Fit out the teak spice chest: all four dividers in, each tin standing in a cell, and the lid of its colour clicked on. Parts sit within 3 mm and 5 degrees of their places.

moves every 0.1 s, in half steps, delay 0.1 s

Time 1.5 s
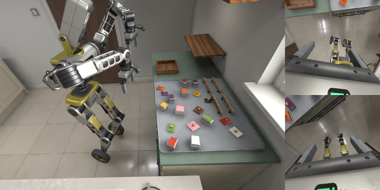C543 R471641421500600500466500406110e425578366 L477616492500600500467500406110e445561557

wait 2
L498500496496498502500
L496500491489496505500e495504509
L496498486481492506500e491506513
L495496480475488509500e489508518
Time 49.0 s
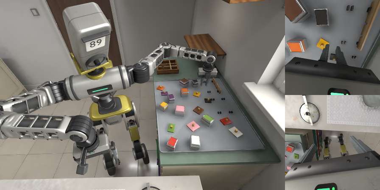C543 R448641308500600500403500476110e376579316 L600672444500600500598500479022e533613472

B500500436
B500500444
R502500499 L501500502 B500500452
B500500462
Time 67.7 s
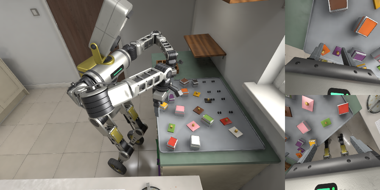C543 R517641373500600500451500413110e462579327 L540671464500600500520500402058e523612530

L463500379500562500500e582498384
L459500385498560501500e566500384
L459500395498554501500e550500387
L464500415498544501500
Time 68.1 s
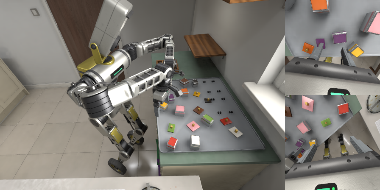C543 R517641373500600500451500413110e462579327 L533671438500600501473501404058e541611506

L470500434498534501500
L474502446498528501500
L474506448500526500500
L481506458499522498500
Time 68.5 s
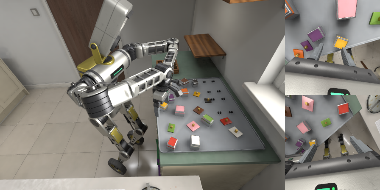C543 R517641373500600500451500413110e462579327 L526671421500600501445500417058e546612488

L491504480
hold
hold
hold
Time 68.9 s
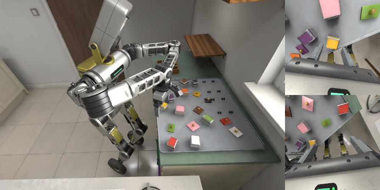C543 R517641373500600500451500413110e462579327 L523672414501600500435501424058e547613481

L504518498501502502500
L506536499
L504542500
L502534499498500501500
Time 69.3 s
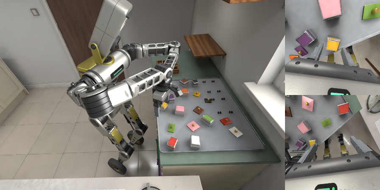C543 R517641373500600500451500413110e462579327 L523676414500600501434500424058e547615481

L500520500
hold
L500500500
L500500500500500500460
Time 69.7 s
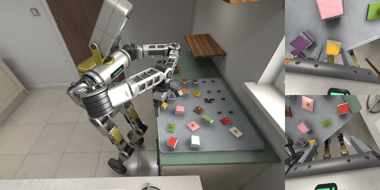C543 R517641373500600500451500413110e462579327 L524681414499600500434499425058e547617482

L500500500500500500460
L500500500500500500460
L500500500500500500490
L500500500500500500490
L500500500500500500490
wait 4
L500470500e501476497
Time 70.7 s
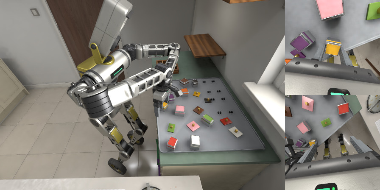C543 R517641373500600500451500413110e462579327 L524681414499600500434499425045e547617482

L502440504e502460504
L513422523500496500500e496460530
L525424541500492500500
L528450549500492500500
